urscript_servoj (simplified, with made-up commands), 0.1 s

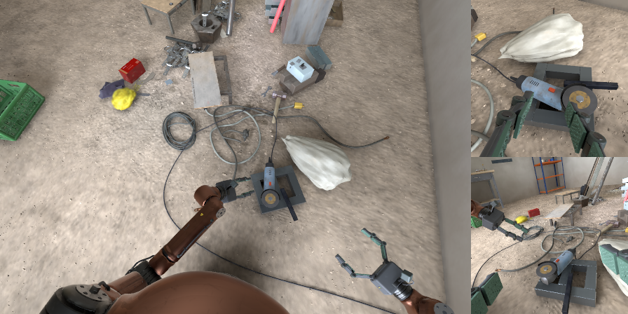R joints -1 40 25 100 121 -67 89, 546 -397 416, 56 79 -25, 83 -56 7, 138. L joints 23 10 -18 103 26 -49 136, 680 46 293, 55 -56 -62, -81 -52 -25, 52. Torso joints 31. Camera 383 18 1275, 40 13 -91, 30 -95 0
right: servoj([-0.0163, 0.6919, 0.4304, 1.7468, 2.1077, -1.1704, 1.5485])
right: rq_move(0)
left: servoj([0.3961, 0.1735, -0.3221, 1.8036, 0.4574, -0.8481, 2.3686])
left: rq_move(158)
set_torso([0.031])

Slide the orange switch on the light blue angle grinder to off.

right: servoj([-0.0167, 0.6920, 0.4320, 1.7483, 2.1094, -1.1709, 1.5487])
left: servoj([0.5066, 0.0745, -0.3681, 1.5771, 0.2711, -0.8190, 2.4060])
left: rq_move(232)
